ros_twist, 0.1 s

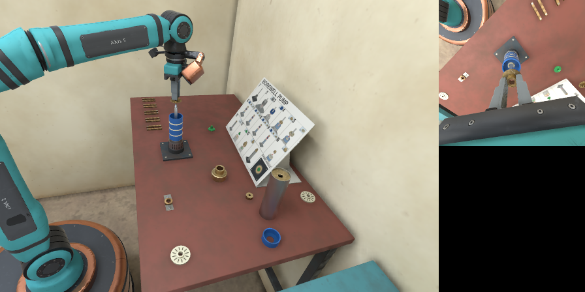R 472 335 254, 0 0 -100, 17 98 0, 18. Camera 559 -475 624, 9 81 -58, 99 -4 11

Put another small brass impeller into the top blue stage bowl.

twist: {linear: {x: 0.000, y: -0.002, z: -0.053}, angular: {x: 0.00, y: 0.00, z: 0.00}}
gripper: {position: 0.013}
